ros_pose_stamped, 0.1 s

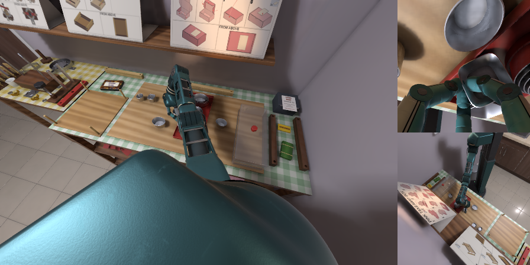R 286 463 56, -11 -39 -91, 67 -71 22, 2, tips 0 -8 152, 10 6 153, -7 4 153. Base. Head 49 59. Camera 75 51 651, 34 39 -85, 75 -66 0
pose: {position: {x: 0.2863, y: 0.4629, z: 0.0564}, orientation: {x: 0.916, y: 0.342, z: -0.124, w: 0.167}}
gripper: {position: 0.0020}
thumb: {thumb_x: 0.0000, thumb_y: -0.0078, thumb_z: 0.1524}
index: {index_x: 0.0103, index_y: 0.0060, index_z: 0.1528}
middle: {middle_x: -0.0070, middle_y: 0.0040, middle_z: 0.1525}
base: {forward: 0.0000, left: 0.0000, turn_left: 0.000}
head: {pan: 0.852, tilt: 1.025}

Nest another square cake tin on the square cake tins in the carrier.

pose: {position: {x: 0.2863, y: 0.4630, z: 0.0653}, orientation: {x: 0.916, y: 0.342, z: -0.124, w: 0.167}}
gripper: {position: 0.0000}
thumb: {thumb_x: 0.0000, thumb_y: 0.0036, thumb_z: 0.1463}
index: {index_x: -0.0048, index_y: -0.0025, index_z: 0.1437}
middle: {middle_x: 0.0060, middle_y: -0.0030, middle_z: 0.1435}
base: {forward: -0.0002, left: 0.0000, turn_left: 0.000}
head: {pan: 0.850, tilt: 1.025}
